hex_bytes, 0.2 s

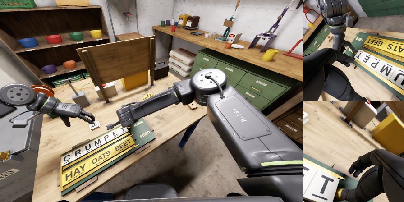R -133 491 307, 0 100 -2, -33 2 94, 32, tips 12 17 104, 20 61 105, 5 62 106, -8 34 55, -18 32 50. L -314 392 239, 1 100 0, -98 1 -21, 81, tips 13 11 103, 20 -89 104, 6 -90 105, -8 -34 55, -17 -33 50. Base. Camera 541, 0 72 69, 100 0 0

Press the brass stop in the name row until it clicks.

72E83D70B8008008009D38008008008008008008008008008008008008008008007E67FE807800800800000800800800800800800800800800800800800800800800800800800
